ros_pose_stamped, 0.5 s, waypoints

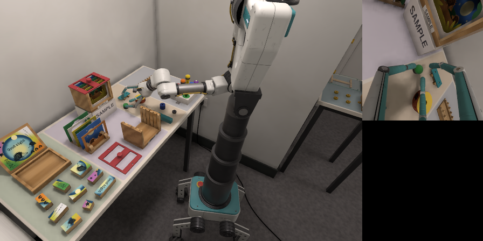R 557 -244 846, 72 -13 -68, 18 -91 37, 42, tips 0 -28 199, 24 14 200, -23 14 200. Base. Camera 180 680 1595, 5 -74 -68, -99 -11 4
pose: {position: {x: 0.5565, y: -0.2442, z: 0.8456}, orientation: {x: 0.902, y: 0.156, z: 0.378, w: 0.138}}
gripper: {position: 0.0419}
thumb: {thumb_x: 0.0000, thumb_y: -0.0275, thumb_z: 0.1995}
index: {index_x: 0.0235, index_y: 0.0139, index_z: 0.1995}
middle: {middle_x: -0.0233, middle_y: 0.0141, middle_z: 0.1996}
base: {forward: 0.0000, left: 0.0000, turn_left: 0.000}

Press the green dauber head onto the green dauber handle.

pose: {position: {x: 0.5653, y: -0.2457, z: 0.8215}, orientation: {x: 0.903, y: 0.151, z: 0.376, w: 0.142}}
gripper: {position: 0.0423}
thumb: {thumb_x: 0.0000, thumb_y: -0.0281, thumb_z: 0.1995}
index: {index_x: 0.0243, index_y: 0.0143, index_z: 0.1995}
middle: {middle_x: -0.0231, middle_y: 0.0144, middle_z: 0.1998}
base: {forward: 0.0001, left: -0.0005, turn_left: 0.001}
